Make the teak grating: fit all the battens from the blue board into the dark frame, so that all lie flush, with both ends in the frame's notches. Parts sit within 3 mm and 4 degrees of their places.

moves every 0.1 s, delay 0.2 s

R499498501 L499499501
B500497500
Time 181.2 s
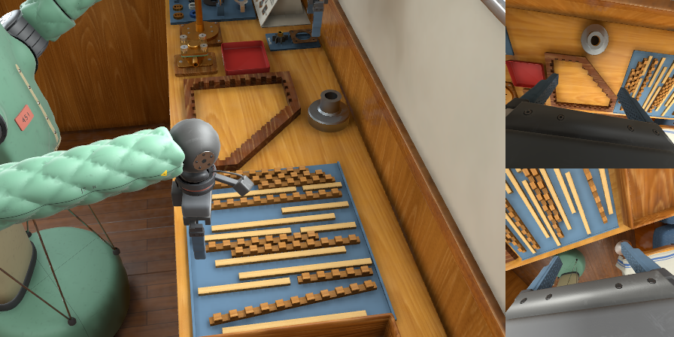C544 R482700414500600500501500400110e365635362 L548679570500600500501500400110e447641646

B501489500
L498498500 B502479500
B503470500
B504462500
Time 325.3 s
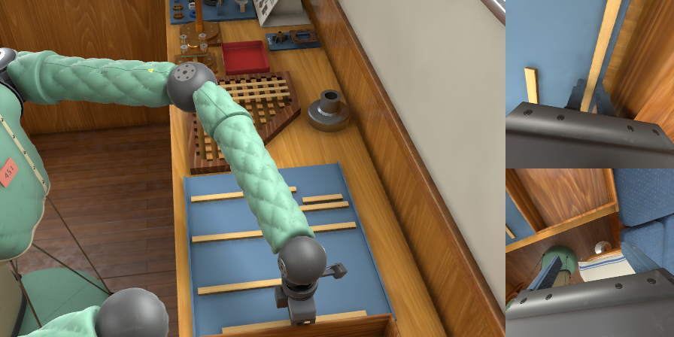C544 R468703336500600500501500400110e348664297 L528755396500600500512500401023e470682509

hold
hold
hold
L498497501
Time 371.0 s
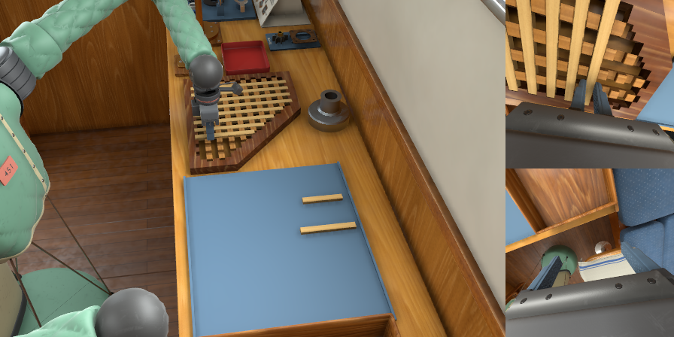C544 R468703336500600500501500400110e349665297 L478752543500600500512500401015e422674654

hold
L499498501
L500492500
L503485497
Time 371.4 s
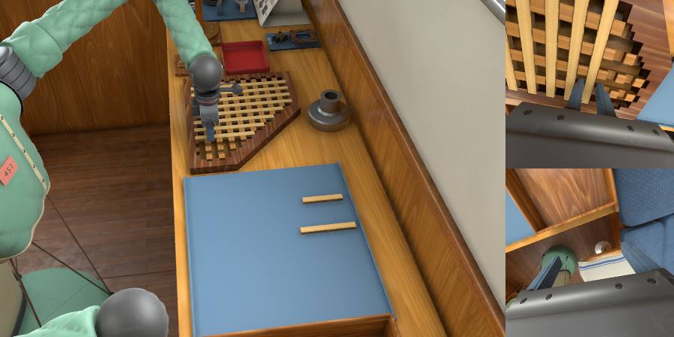C544 R468703336500600500501500400110e349665297 L478752542500600500512500401023e422674654

L511483489
L520484480
L529488471e534488469
L533493466e538488463
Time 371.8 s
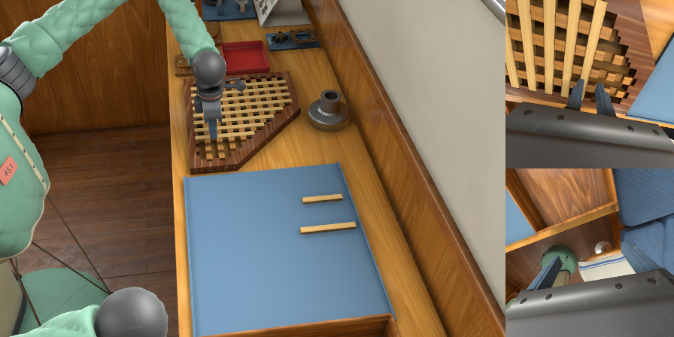C544 R468703336500600500501500400110e348665297 L483745537500600500512500401023e427671649

L535495464
L536496463
L536498462
L537499462e536500456
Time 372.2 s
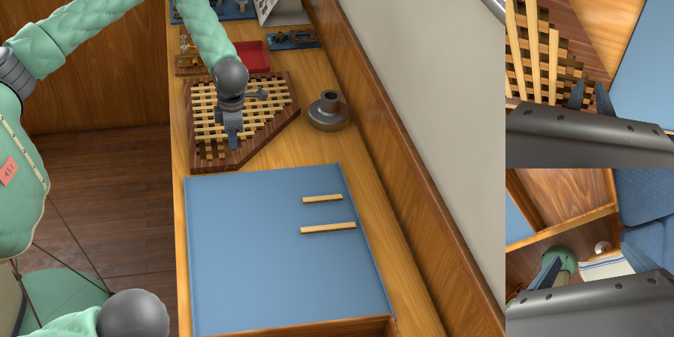C544 R468703336500600500501500400110e349665297 L498743520499600500513500401023e442667632

L536499463e533499455
L536499463
L536499463
L536498464
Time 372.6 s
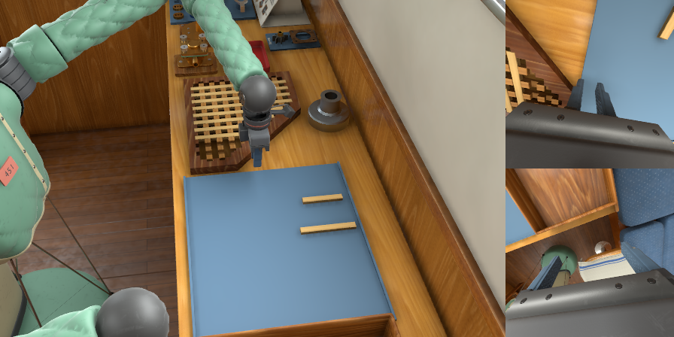C544 R468703336500600500501500400110e348665297 L514743503499600500513500401023e455667613

L537498462e527505449
L537499462
L537498463
L537499463500501499500
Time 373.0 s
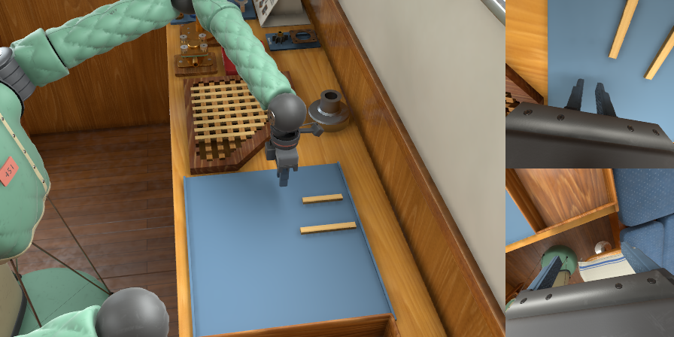C544 R468703336500600500501500400110e348665297 L532743483499600500513500401023e465668593

L536500464e519512445
L534501466e516511445
L529503470
L523506477
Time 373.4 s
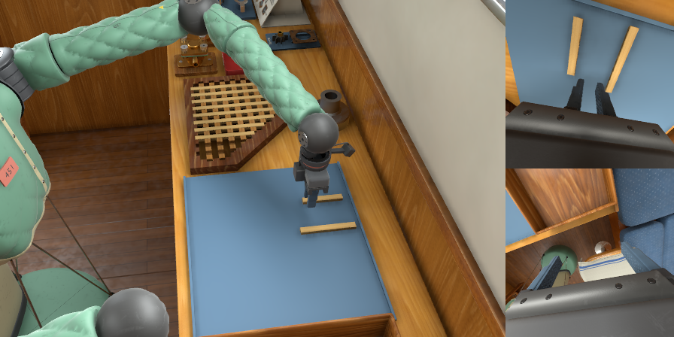C544 R468703336500600500501500400110e348665297 L545744468499600500512500401023e472672571

L515508486
L508509494
L502505499
L500500501
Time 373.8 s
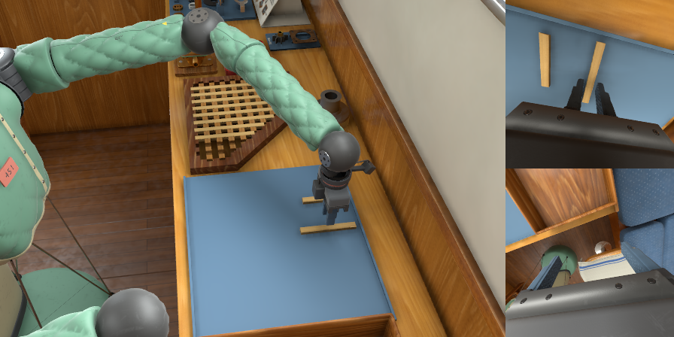C544 R468703336500600500501500400110e348665297 L553749460499600500512500401023e474677560

hold
hold
hold
hold
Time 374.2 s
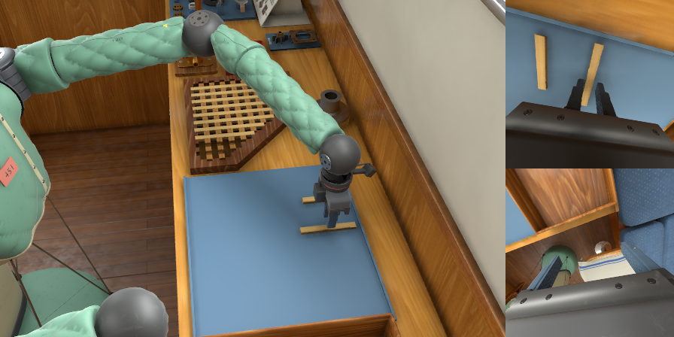C544 R468703336500600500501500400110e348665297 L553748460500600500512500401023e474677559

L499503501
L498508501
L498510501
L499510501
L499508501
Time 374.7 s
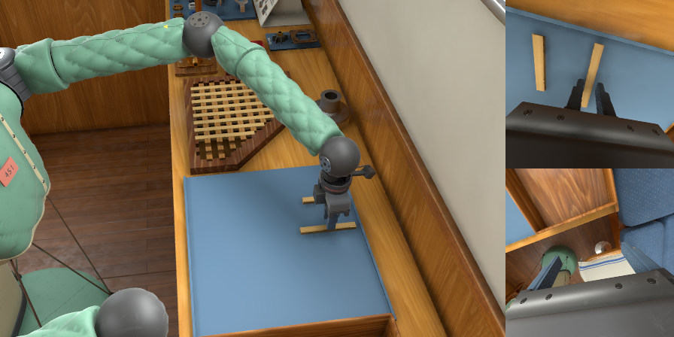C544 R468703336500600500501500400110e348665297 L553751460500600500512500401023e475679560

L499505501
hold
hold
L499498501500500500477
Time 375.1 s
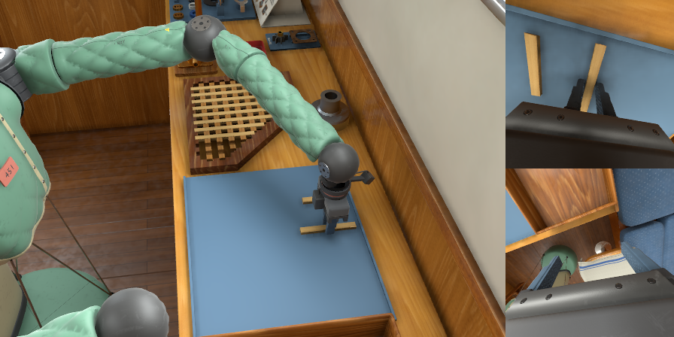C544 R468703336500600500501500400110e348665297 L553755460500600500512500401023e475681560

Le501502490
hold
hold
L499498501
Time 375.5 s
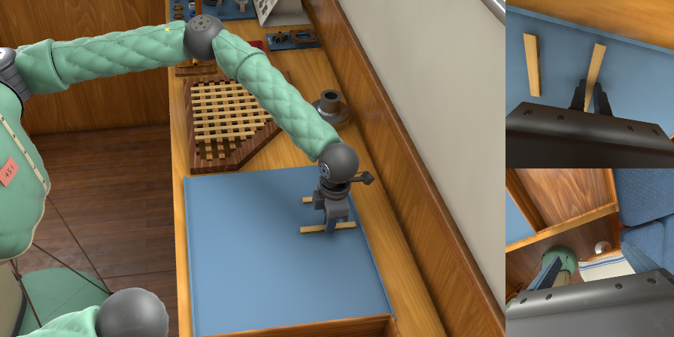C544 R468703336500600500501500400110e348665297 L553755460500600500512500401015e475679559

L499491501
L498483502
L493476506
L487472512
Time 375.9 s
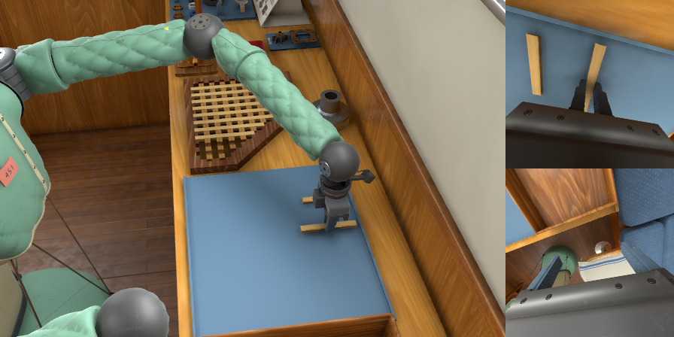C544 R468703336500600500501500400110e348665297 L553751460500600500512500401015e475678559

L478475523e493487524
L469481532e490487535
L465488536e488491540
L463494538e487494541
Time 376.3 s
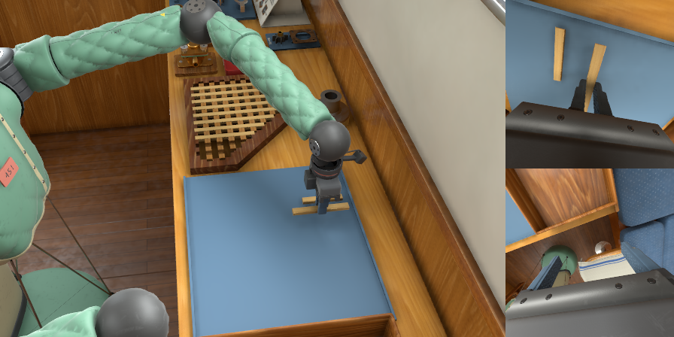C544 R468703336500600500501500400110e348665297 L542741471501600500512500401015e471671573

L463497538e486497541
L462499538e485499540
L462499538e483499540
L462499539e481499540
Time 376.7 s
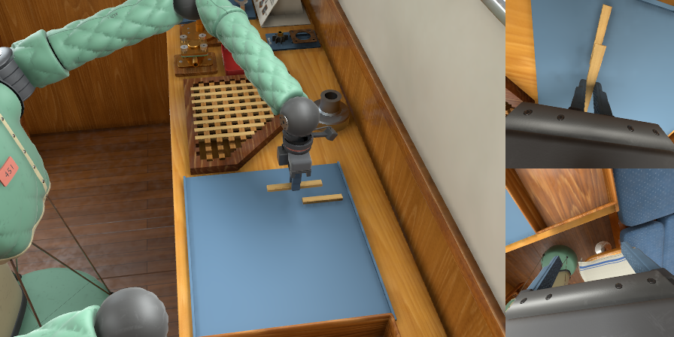C544 R468703336500600500501500400110e348665297 L529740486500600500512500401015e464667594

L462499538e480500538
L461500539e478502538
L462499539e476502538
L463499538e476503536
